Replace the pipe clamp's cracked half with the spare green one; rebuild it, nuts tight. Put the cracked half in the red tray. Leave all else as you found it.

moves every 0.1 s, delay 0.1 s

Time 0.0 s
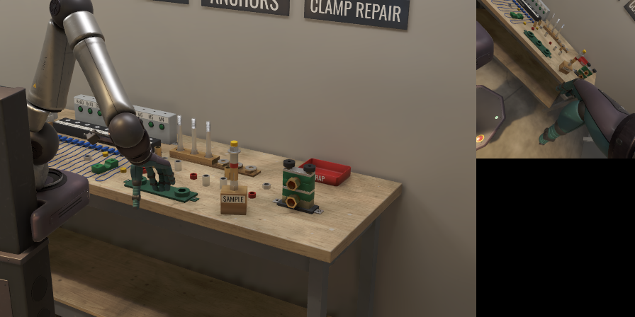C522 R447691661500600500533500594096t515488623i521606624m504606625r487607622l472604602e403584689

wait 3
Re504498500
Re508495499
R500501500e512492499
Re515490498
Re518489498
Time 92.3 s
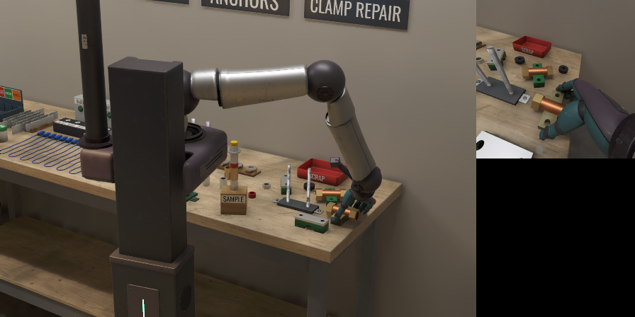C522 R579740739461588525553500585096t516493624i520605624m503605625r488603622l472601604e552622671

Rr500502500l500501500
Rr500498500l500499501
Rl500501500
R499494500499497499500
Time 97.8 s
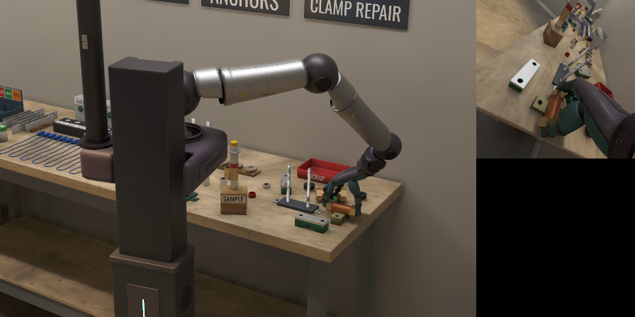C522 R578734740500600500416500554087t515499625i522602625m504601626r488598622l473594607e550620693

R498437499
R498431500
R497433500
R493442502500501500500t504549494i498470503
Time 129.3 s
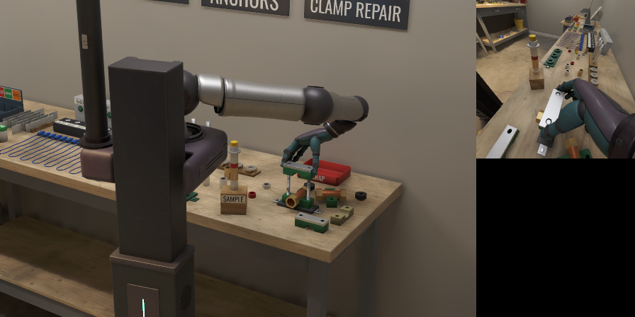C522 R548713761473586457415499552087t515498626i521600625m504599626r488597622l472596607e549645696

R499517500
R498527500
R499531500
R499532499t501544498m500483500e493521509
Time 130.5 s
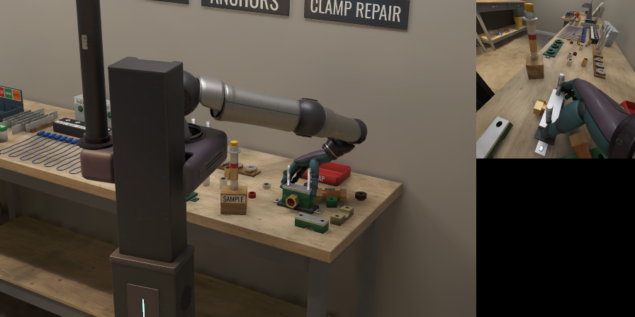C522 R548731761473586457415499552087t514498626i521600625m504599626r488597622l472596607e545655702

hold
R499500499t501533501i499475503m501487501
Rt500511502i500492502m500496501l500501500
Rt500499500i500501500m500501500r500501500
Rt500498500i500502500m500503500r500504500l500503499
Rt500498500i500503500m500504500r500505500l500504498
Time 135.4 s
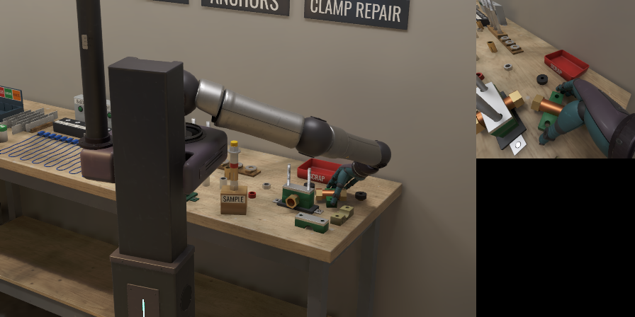C522 R574740771453588502504500600096t515488623i521606624m504606625r488607622l472604602e547661681

hold
hold
Rt500507501i500495501m500494500r500494500l501496502
R499500499t500512501i500488501m500488500r500488500l501491505
Rt500507501i500493501m500489500r500489500
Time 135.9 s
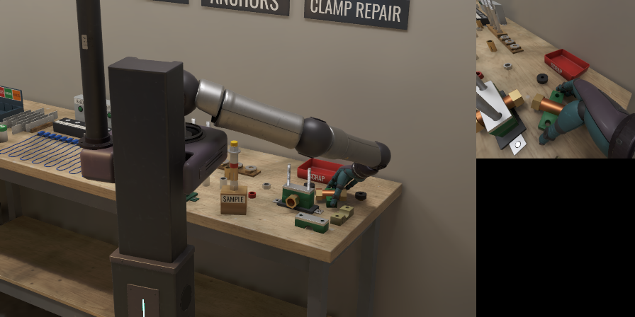C522 R574740771453588502504500600096t515489623i521604625m504605625r488605622l472603603e547661681

R499501500t500500501i500499500m500501500r500495500l500496502
R499502499t500520505i500491502m500497500r499500500
Rt500541503i500480502m501491500
R499501500t501555497i499471502m501485500
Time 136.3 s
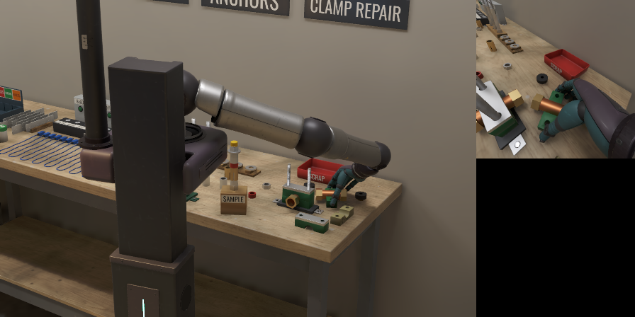C522 R574740771453588502504500600091t516494625i521599625m504600625r488597621l472596607e547661681

R499499500t501551496i499470502m500483500r499499500
R499496500i499468501m500482500r499497500l500499500
R499493500
R499491499i499467501m500481499
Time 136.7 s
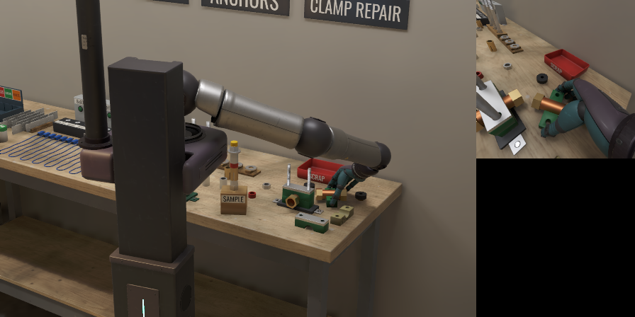C522 R574740771453588502504500600086t515499626i521600625m504601625r488596621l472595607e547661681

R499490499e501498496
R499492499
hold
Rt504548496
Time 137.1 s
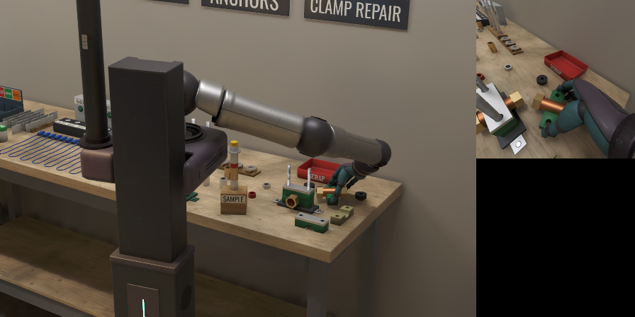C522 R574738771453588502504500600086t514499626i521600625m504601625r487594621l472595607e547660680

hold
hold
R499484500
R499469500
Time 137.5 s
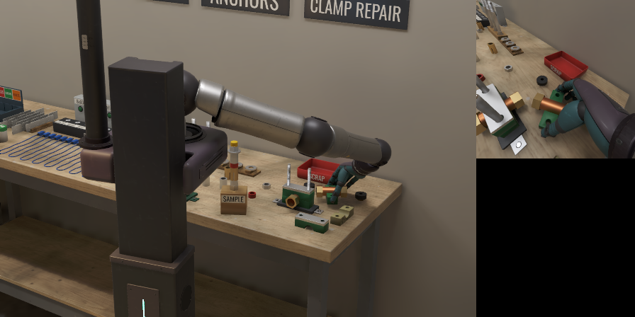C522 R574738771453588502504500600086t515499626i521600625m504600625r487594621l472595607e548660680

R499450499
R498438499500499500500
R497434498500494500500e508465490
R493436498501487500500e506470499
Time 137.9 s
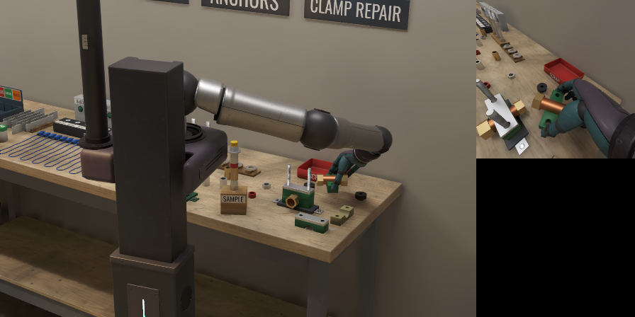C522 R574726771453588502504500600086t515499626i521600625m504600625r487594621l472595607e550652676

R486446497501478500500
R479456495500470500500
R472467492500464500500t502547496m501481500
R468476491500461501500
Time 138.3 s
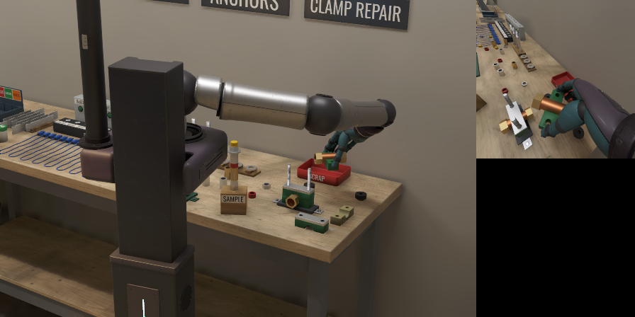C522 R571708770454589493484500599086t515499626i521600625m504600625r487594621l472595607e551643677

R465483489500460501500
R463488489500460501500e498496530
R460493487500460501500e497498524
R459497487500462500500
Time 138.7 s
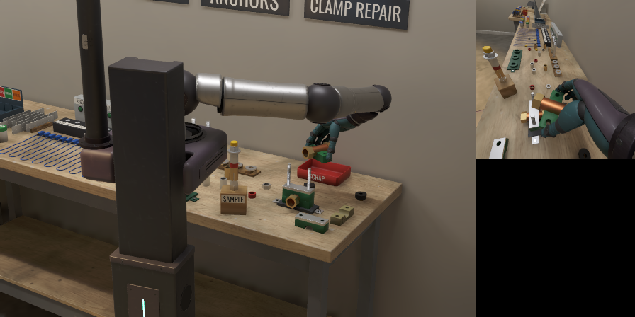C522 R559702766462588473440499580086t514499626i521600625m504600625r487594621l472595607e551640688

R464504488500469500500
R472510490500477500500
R482510493500486501500
hold
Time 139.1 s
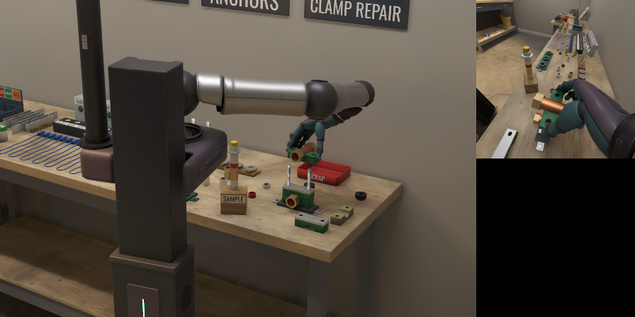C522 R550703762472588462419499558086t514499626i521600625m504600625r487594621l472595607e551640691

hold
hold
hold
hold
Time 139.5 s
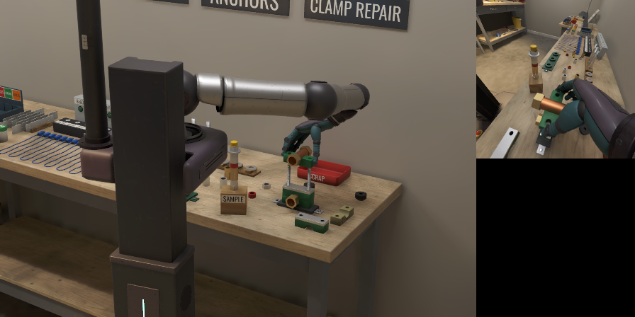C522 R548704761474588461415499553086t514499626i521600625m504600625r487594621l472595607e550640692

R499502500t503546496i499467501m500481500
R499506500
R499509500
R499509500
R499506500
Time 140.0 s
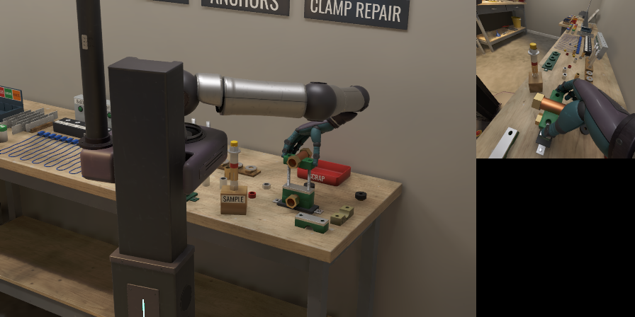C522 R548707761474588461415499553086t515499626i521600625m504600625r487594621l472595607e550642692

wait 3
R498499499
hold
hold
R499510499
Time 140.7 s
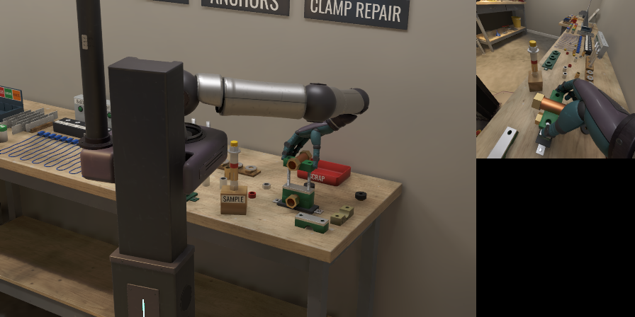C522 R548708761474588461415499553086t515499626i521600625m504600625r487594621l472595607e550642693

R499522500
R499533500e495520509
R499536500e494523510
R499533499
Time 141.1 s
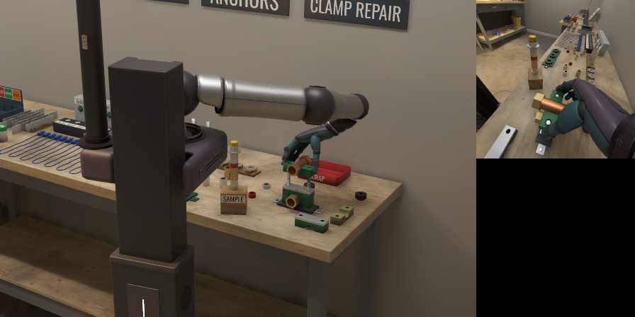C522 R548715761474588461415499553086t515499626i521600625m504600625r487594621l472595607e549647695

R499526499
R499516499t503545497i499466501
hold
hold
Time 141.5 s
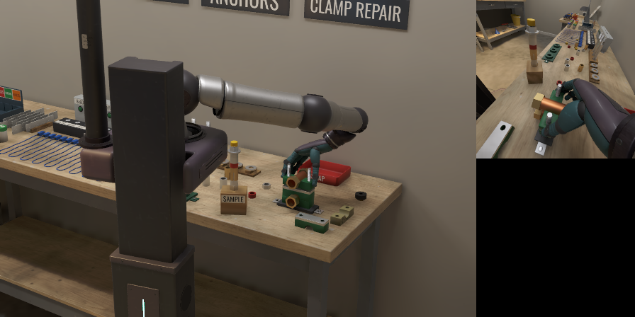C522 R548723761474588461415498553086t515499626i520600625m504600625r487594621l472595607e548651696

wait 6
R499500499t501523501i500483502m500490500
Rt499500500i500499500m500499500
Rt500498500i500502500m500502500r500502500l500502499
Rt500497500i500503500m500504500r500505500
Rt500496499i500505499m500505500r500512500l500505498
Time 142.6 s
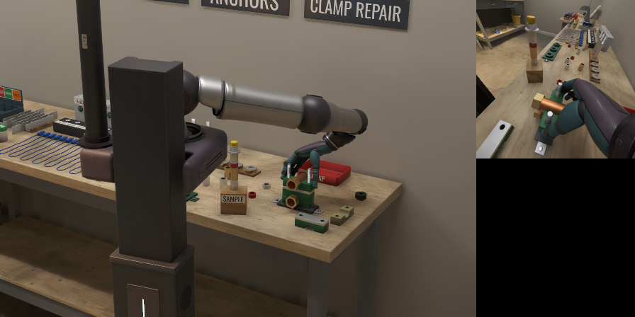C522 R548724761474588461415499553091t515495625i520602625m503601625r487595621l472595606e548651696

Rt500494498l500509496
Rt500494498l500506497
Rt500496499l500504498
Ri501500500m501500500
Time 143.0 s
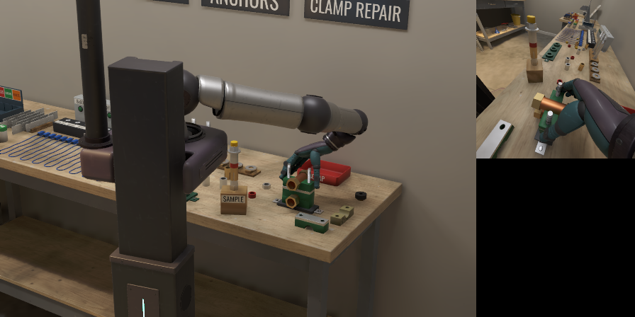C522 R548724761474588461415499553096t515490623i521606624m503606625r487606621l472604603e548651696

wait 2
Ri500501500
R499492499
R499480499
R499465499
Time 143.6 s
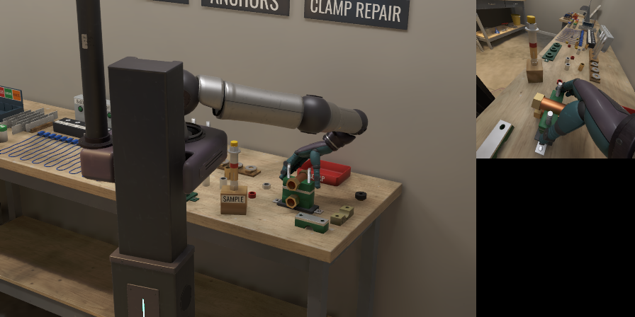C522 R548723761474588461415499553096t515488623i521606624m504606625r487607621l472605602e548650696

R499452499
R499449495e507475485
R501453487499500500500e507477482
R503464476e506483473
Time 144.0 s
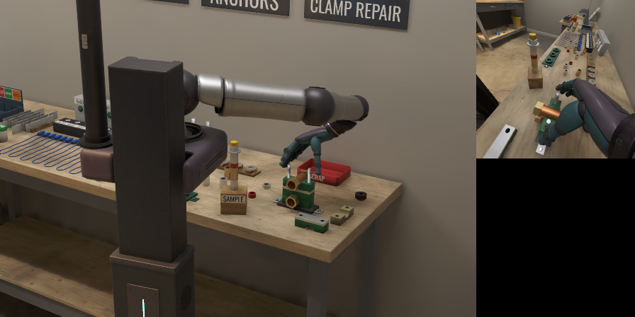C522 R548709761474588461415499553096t515488623i521606624m504606625r487607621l472605602e550642691

R506477464
R508490452499499500500
R510502443498499500500
R510512439498499501500e500502455
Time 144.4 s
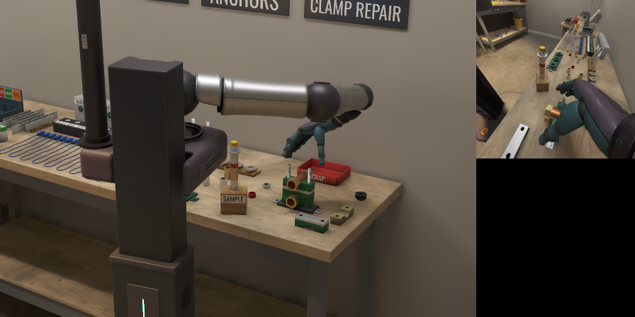C522 R550702749474588460415499553096t515488623i521606624m504606625r487607621l472605602e552638679

R510522441e498509458
R508529450e497514467
R506536462499499500500e496517478
R503543475e496522491
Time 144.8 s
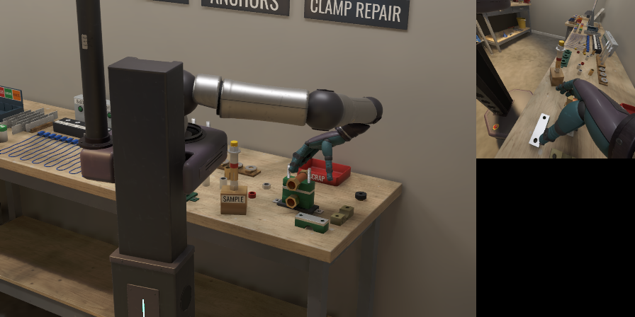C522 R554708733474587459415499552096t515488623i521606624m504606625r487607621l472605602e552640669

R501550486499500500500
R500551493499500500500
R499546498
R499534499
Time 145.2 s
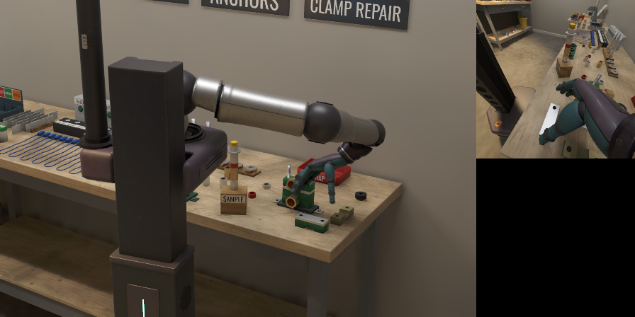C522 R555723727474587458415500552096t515488623i521606624m504606625r487607621l472605602e550647668

R498519500
R499508499
hold
hold
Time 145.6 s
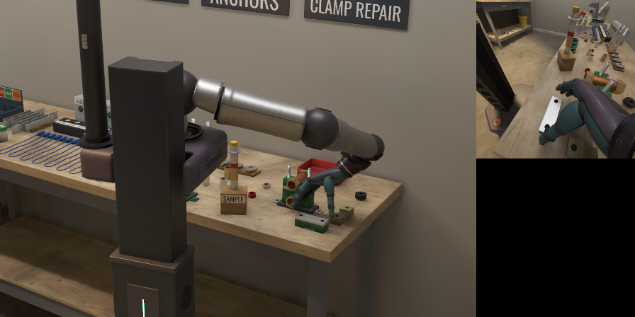C522 R555731727474586457415500552096t515488623i521606624m504606625r487607621l472605602e550652671

hold
R499508499
R500517498
R500523498e496516506
R499523499
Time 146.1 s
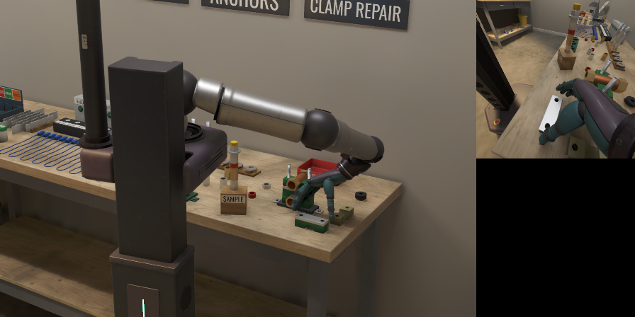C522 R555734727474587457415500552096t515488623i521606624m504606625r487607621l472605602e549653671

R499516499
hold
hold
hold
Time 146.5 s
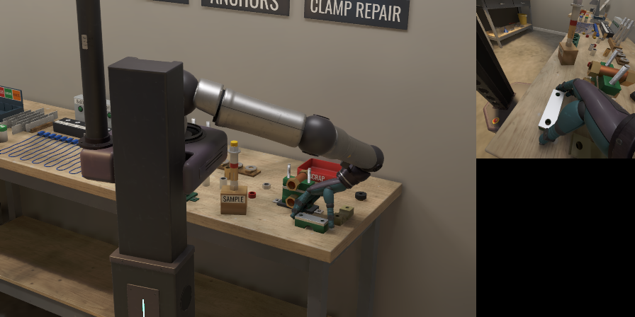C522 R555740726474586457415500552096t515488623i521606624m504606625r487607621l472605602e548657673

hold
R498500500t500505501i500492501m500494500r500494500l500495503
R498501500t500511501i500491501m500488500r500488500l500491505
Rt500508501i500497501m500489500r500489500l500491504
R499501499t500501500m500495500r500495500l500496502
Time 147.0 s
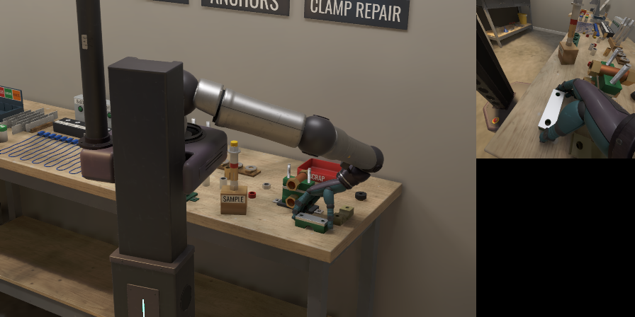C522 R555740727474587457415500552090t515494624i521599625m504598625r488598621l472598606e548657673

R499502499t501520503i499487502r500497500l500498501
Rt501541500i499475501m500492500
R499501499t502557494i499469500m500486500
R499499499m500485500r499497501
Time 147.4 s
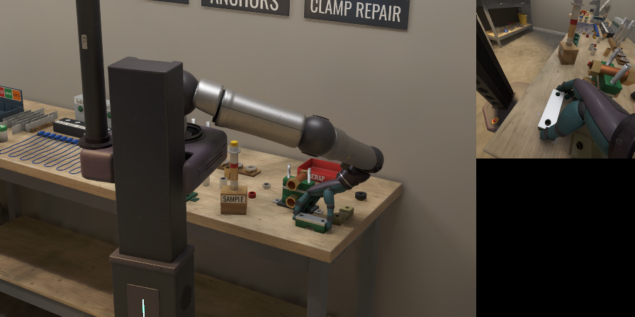C522 R555740727474587458415500552087t516496625i521598626m504598625r488596621l472595607e548657674

R499496499i499469500m500483499r499496501l500499500
R499493499t502552492
R499491499
R499490500
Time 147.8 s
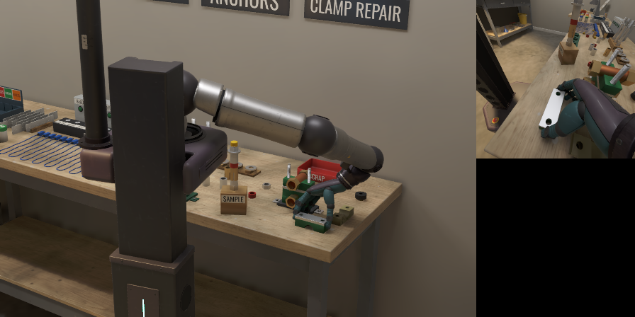C522 R555739726474587457415500552085t515499625i521599625m504600625r487593622l472593607e549656673

hold
R499495500
hold
hold
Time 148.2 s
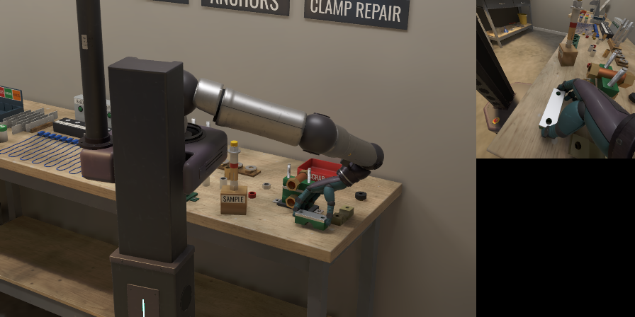C522 R555738726474587457415500552085t515499625i521600625m504600625r487593622l472594607e549655673

hold
R499486499
R499473499
R499456499e504477485
R499445500t503550493i500467500e504472483
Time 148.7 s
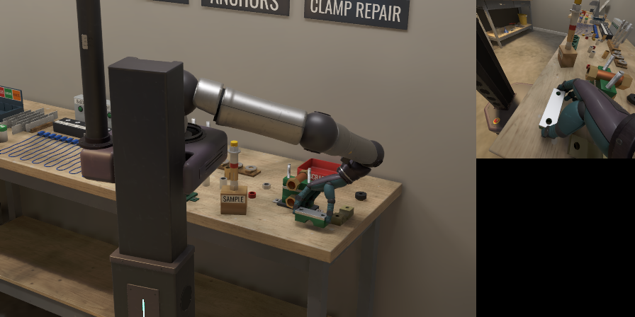C522 R555733726474587457415500552085t515499625i521600625m504600625r487592622l472594607e550652670

R499440501e504471485
R498441502
R496448508
R495455516
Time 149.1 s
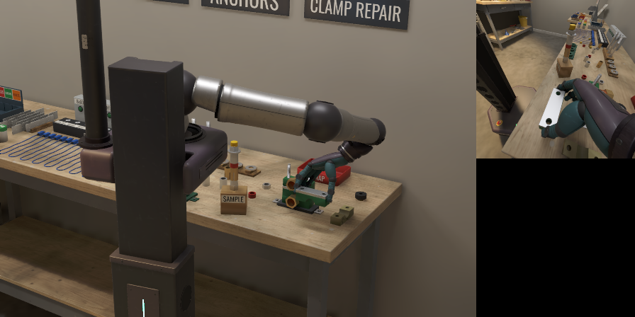C522 R555715727474587457415500552085t515499625i521599625m504600625r487592622l472594607e551642666

R492463529
R490469540500499500500
R488477551e503495542
R487483558500498500500e500500550
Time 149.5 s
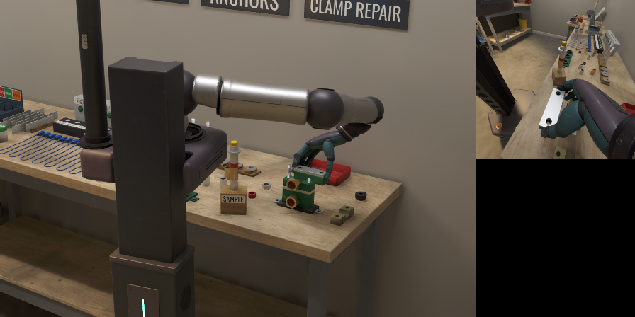C522 R553704736474587457414500552085t515499625i521599625m504600625r487592622l472594607e552637674

R486491560
R486497557
R489505545500499500500
R492510531
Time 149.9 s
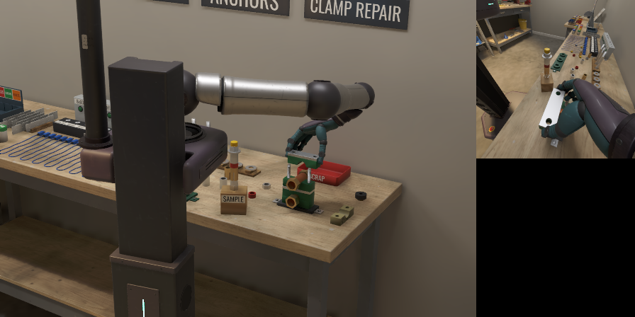C522 R549701755475586456413500550085t515499625i521599625m504600625r487592622l472594607e551638690

R495510517
hold
hold
hold
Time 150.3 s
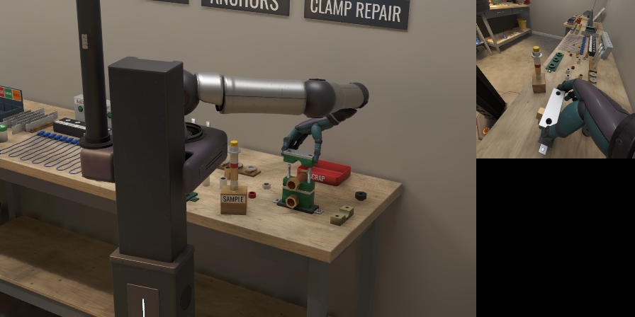C522 R548704761475586456413500550085t515499625i521599625m504600625r487592622l472594607e550640695

hold
R499502500
R499505500
R499508499
R499509499
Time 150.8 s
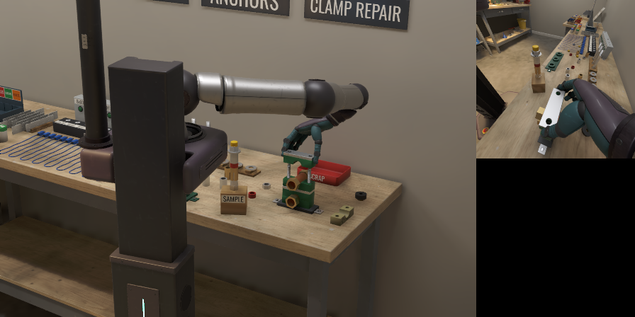C522 R548705761475586456413500550085t515499625i521599625m504600625r487592622l472594607e550640695

hold
R498503500
hold
hold
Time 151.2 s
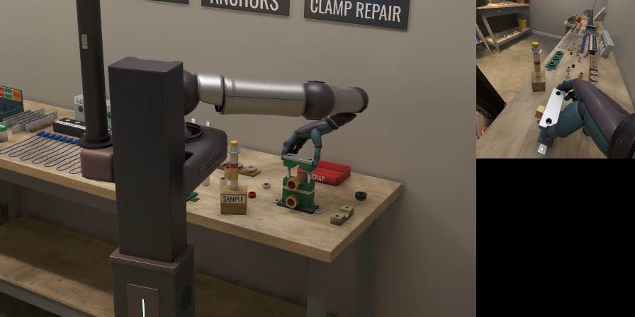C522 R548708761475586456413500550085t515499625i521599625m504600625r487592622l472594607e549642696

Rt504549494m500481500
hold
R499499499500501499500
R499504499500502499500
R499510499
R499515499500502500500
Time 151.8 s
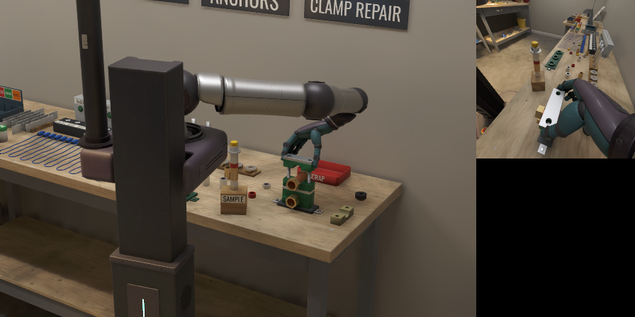C522 R548708761475587457414501550085t515499625i521599625m504600625r487592622l472594607e550642695

R499516499e498513503
R499512499
hold
hold
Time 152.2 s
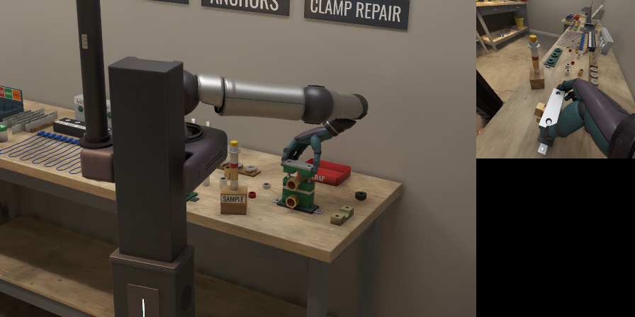C522 R548713761474587457415501552085t515499625i521599625m504600625r487592622l472594607e549645696

hold
hold
R499503500
R499507500
R499510499i498466501
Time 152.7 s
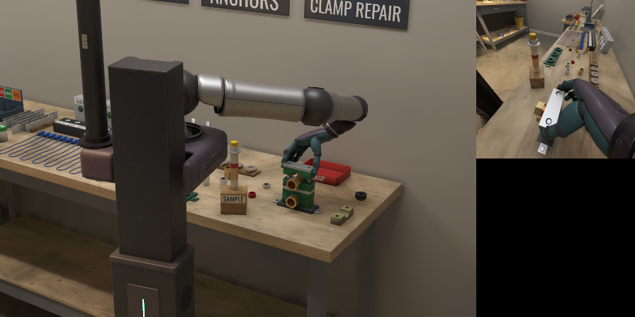C522 R548714761474587457415501552085t515499625i521599625m504600625r487592622l472594607e549645696

R499509499
R499506499
hold
hold
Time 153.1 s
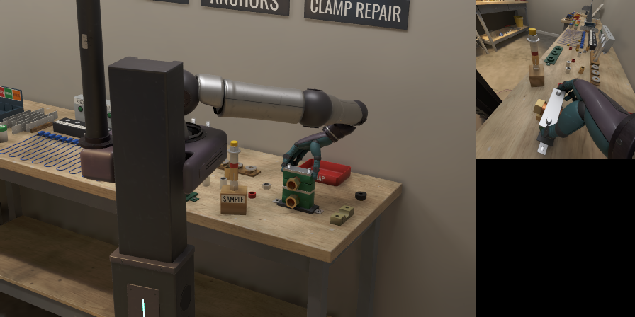C522 R548717761474587457415500552085t515499625i520600625m504600625r487592622l472594607e548647697

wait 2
R499499499t501525500i500483502m500490500
Rt500499500i500499500m500499500
Rt500498500i500502500m500502500r500502500l500502499
Rt500497500m500504500r500505500l500503499
Rt501493499i500503500m500506500r500510500l500509496
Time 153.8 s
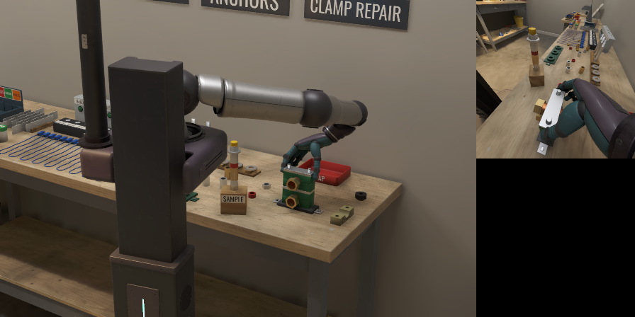C522 R548718761474587457415500552090t515496624i520602624m504601625r487593622l472594607e548647697

Rt501492498i500504499r500509500l500511495
Ri500504499r500508500l500507496
Rt500498499i500502499r500505500
Ri500499500
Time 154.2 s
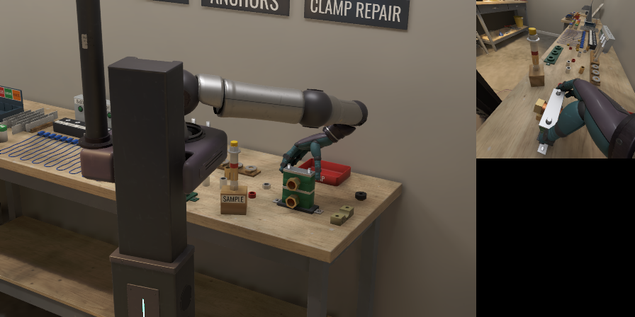C522 R548717761474587457415501552096t516488623i521607623m504607625r487605622l472604603e548647697

Rl500501499
hold
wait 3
R499494500
R499484499
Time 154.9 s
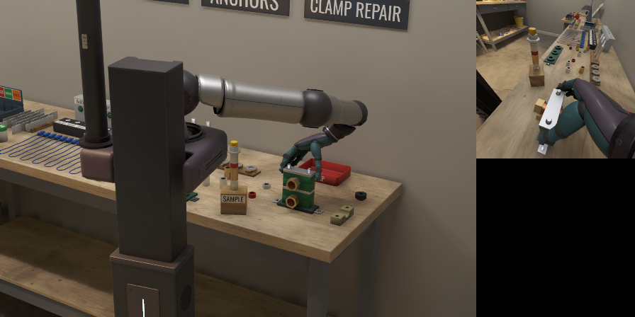C522 R548717761474587457415501552096t515488623i521606624m504607625r487607622l473601604e548647697

R499476499
R498472499
R498476500
R499484500
